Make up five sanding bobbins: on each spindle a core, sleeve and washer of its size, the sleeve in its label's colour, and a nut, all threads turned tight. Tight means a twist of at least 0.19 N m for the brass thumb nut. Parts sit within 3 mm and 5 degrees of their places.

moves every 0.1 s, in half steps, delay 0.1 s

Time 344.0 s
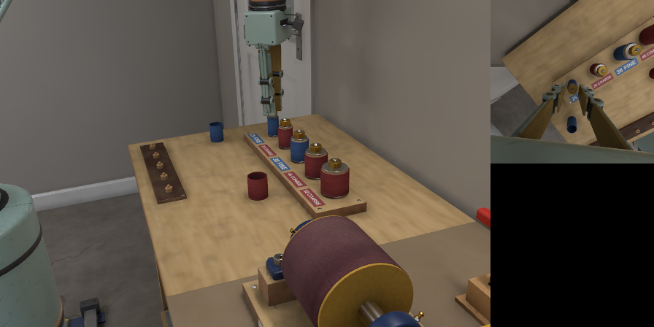C524 R511595560500600500476500403035e439433510

R500500500500432500500
R500500500500444500500
R500500500500454500500
R500500500500462500500
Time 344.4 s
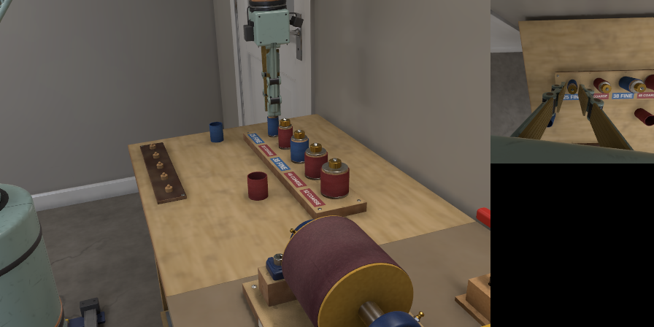C524 R511595560500600500525500403035e439433510

R500500500500476500500
hold
hold
R500500500500502500481
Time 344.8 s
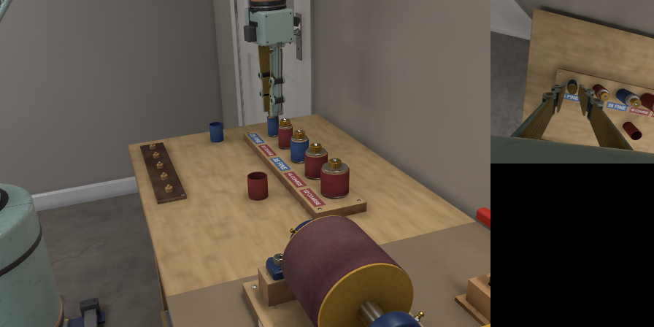C524 R511595560500600500539500408035e439433510

hold
R500500500500500500500
hold
hold
hold
